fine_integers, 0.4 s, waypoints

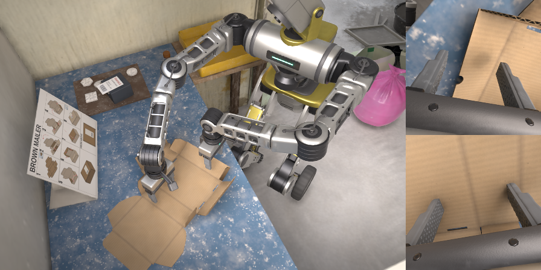R 596 -151 14, 0 0 -100, 100 4 0, 84. L 408 -66 45, 1 1 -100, 100 7 1, 65. Base. Camera 887 305 975, -46 -40 -79, -60 80 -5
59576,-15058,1413,21731,22681,18,8421,40788,-6631,4523,21378,22988,166,6494,0,0,0

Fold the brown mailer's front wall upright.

59359,-15138,289,21649,22728,-20,8510,42098,-6713,4042,21405,23013,43,2942,-5,0,-1
